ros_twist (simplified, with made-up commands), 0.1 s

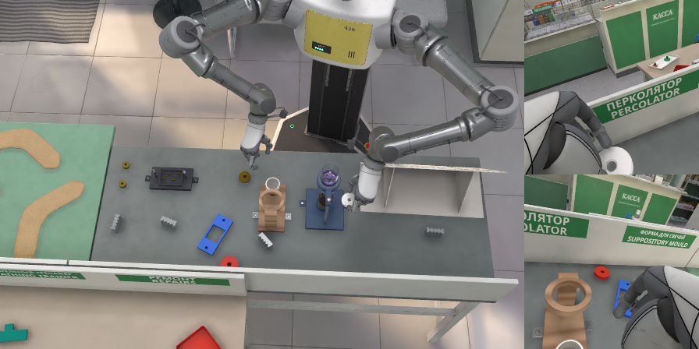R 517 -135 997, 9 30 -95, 95 -31 0, 34, tips 14 16 125, 16 85 126, 7 47 80, -11 43 71. L 610 182 1071, 10 -33 -94, -96 -28 -1, 27, tips 15 -20 122, 17 -77 124, 7 -48 68, -11 -46 61. Base. Camera 1432 208 2812, -42 -16 -89, -31 95 -2

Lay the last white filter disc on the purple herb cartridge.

right_twist: {linear: {x: 0.000, y: 0.000, z: 0.000}, angular: {x: 0.00, y: 0.00, z: 0.00}}
right_gripper: {position: 0.034}
right_thumb: {thumb_x: 0.000, thumb_y: 0.000, thumb_z: 0.000}
right_index: {index_x: 0.000, index_y: 0.000, index_z: 0.000}
right_middle: {middle_x: 0.000, middle_y: 0.000, middle_z: 0.000}
right_ring: {ring_x: 0.000, ring_y: 0.000, ring_z: 0.000}
left_twist: {linear: {x: -0.138, y: -0.146, z: 0.091}, angular: {x: 0.00, y: 0.00, z: 0.00}}
left_gripper: {position: 0.011}
left_thumb: {thumb_x: 0.000, thumb_y: 0.000, thumb_z: 0.000}
left_index: {index_x: 0.000, index_y: 0.000, index_z: 0.000}
left_middle: {middle_x: 0.000, middle_y: 0.000, middle_z: 0.000}
left_ring: {ring_x: 0.000, ring_y: 0.000, ring_z: 0.000}
cmd_vel: {linear: {x: 0.000, y: 0.000}, angular: {z: 0.00}}
